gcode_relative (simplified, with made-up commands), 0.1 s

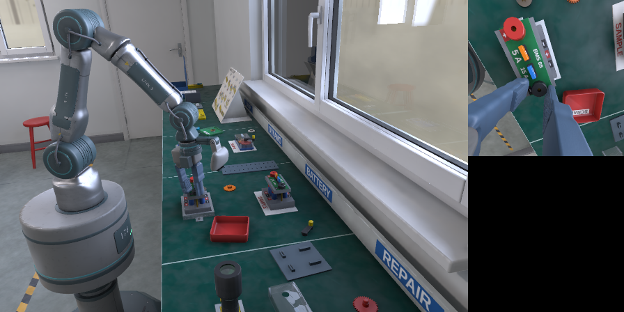R 455 -51 95, 8 -4 -100, 92 -38 9, 31. Base. Camera 647 -1026 629, -7 92 -39, 100 5 -5

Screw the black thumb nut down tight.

G91 G1 X1.7 Y2.2 Z0.4 A0.0 B0.1 C10.6 S30.9
